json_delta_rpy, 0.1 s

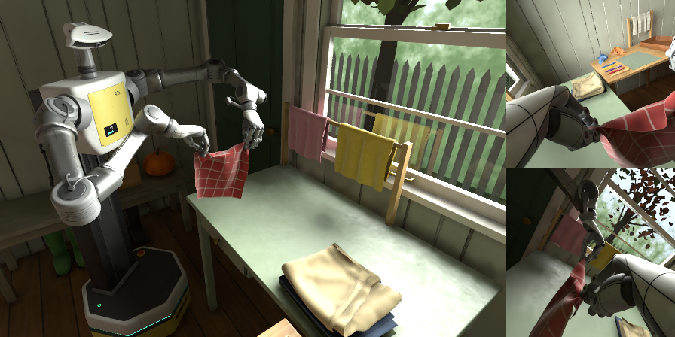R 529 -64 1124, 24 20 -95, 76 57 31, 0, tips 20 57 130, 29 60 137, 5 41 130, -11 46 128. L 665 84 1098, -17 -25 -95, -74 67 -5, 0, tips 18 -45 135, 27 -54 136, 6 -52 135, -11 -51 132. Base. Camera 977 -1031 1598, -22 86 -46, 97 24 -2

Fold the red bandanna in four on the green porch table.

{"right": {"position": {"x": -1.2, "y": -2.0, "z": -2.8}, "rotation": {"roll": -0.3, "pitch": 0.7, "yaw": -2.8}}, "left": {"position": {"x": -0.8, "y": 0.1, "z": 3.5}, "rotation": {"roll": 0.1, "pitch": -0.5, "yaw": 0.0}}}
